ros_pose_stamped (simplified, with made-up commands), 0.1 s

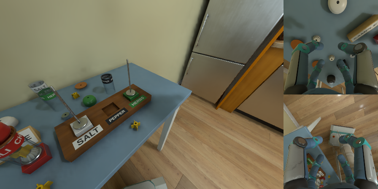R 296 -414 1125, -1 0 -100, -80 59 1, 49, tips 0 -31 123, 32 0 123, 0 31 123, -32 0 123. L 335 439 950, 0 0 -100, 58 -81 0, 44, tips 0 29 123, 28 0 123, 0 -29 123, -28 0 123. Base. Head -13 42. Camera 157 -18 1130, 73 -16 -67, -22 -98 0
right_pose: {position: {x: 0.2956, y: -0.4138, z: 1.1245}, orientation: {x: 0.450, y: -0.893, z: -0.003, w: 0.005}}
right_gripper: {position: 0.0494}
right_thumb: {thumb_x: 0.0000, thumb_y: -0.0313, thumb_z: 0.1228}
right_index: {index_x: 0.0315, index_y: 0.0000, index_z: 0.1232}
right_middle: {middle_x: 0.0000, middle_y: 0.0315, middle_z: 0.1232}
right_ring: {ring_x: -0.0315, ring_y: 0.0000, ring_z: 0.1232}
left_pose: {position: {x: 0.3345, y: 0.4385, z: 0.9499}, orientation: {x: -0.952, y: -0.305, z: 0.000, w: 0.002}}
left_gripper: {position: 0.0442}
left_thumb: {thumb_x: 0.0000, thumb_y: 0.0289, thumb_z: 0.1229}
left_index: {index_x: 0.0285, index_y: 0.0000, index_z: 0.1228}
left_middle: {middle_x: 0.0000, middle_y: -0.0288, middle_z: 0.1231}
left_ring: {ring_x: -0.0284, ring_y: 0.0000, ring_z: 0.1231}
base: {forward: 0.0000, left: 0.0000, turn_left: 0.000}
head: {pan: -0.221, tilt: 0.731}

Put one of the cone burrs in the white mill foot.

right_pose: {position: {x: 0.2957, y: -0.4137, z: 1.1246}, orientation: {x: 0.450, y: -0.893, z: -0.003, w: 0.005}}
right_gripper: {position: 0.0498}
right_thumb: {thumb_x: 0.0000, thumb_y: -0.0314, thumb_z: 0.1229}
right_index: {index_x: 0.0318, index_y: 0.0000, index_z: 0.1233}
right_middle: {middle_x: 0.0000, middle_y: 0.0318, middle_z: 0.1233}
right_ring: {ring_x: -0.0318, ring_y: 0.0000, ring_z: 0.1233}
left_pose: {position: {x: 0.3334, y: 0.4768, z: 0.9157}, orientation: {x: -0.940, y: -0.342, z: 0.001, w: 0.003}}
left_gripper: {position: 0.0439}
left_thumb: {thumb_x: 0.0000, thumb_y: 0.0286, thumb_z: 0.1225}
left_index: {index_x: 0.0292, index_y: 0.0000, index_z: 0.1229}
left_middle: {middle_x: 0.0000, middle_y: -0.0296, middle_z: 0.1230}
left_ring: {ring_x: -0.0285, ring_y: 0.0000, ring_z: 0.1230}
head: {pan: -0.222, tilt: 0.729}
